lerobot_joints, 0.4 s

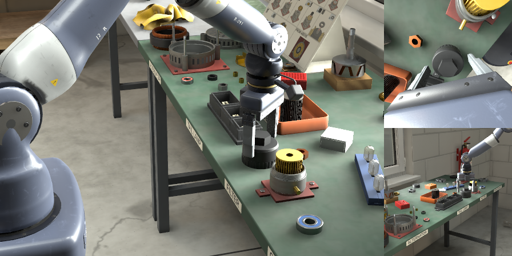R joints -25 60 65 0 55 -109, 570 235 47, 0 1 -100, -73 -68 -1, 96. Torso joints 462. Camera 121 -892 649, 23 87 -43, 97 -26 0
{"j1.pos": -24.6, "j2.pos": 59.7, "j3.pos": 64.8, "j4.pos": 0.4, "j5.pos": 55.0, "j6.pos": -108.7, "grip.pos": 87, "t1.pos": 462.0}

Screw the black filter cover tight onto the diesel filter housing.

{"j1.pos": -24.6, "j2.pos": 62.3, "j3.pos": 64.7, "j4.pos": 0.4, "j5.pos": 52.5, "j6.pos": -108.7, "grip.pos": 87, "t1.pos": 462.1}
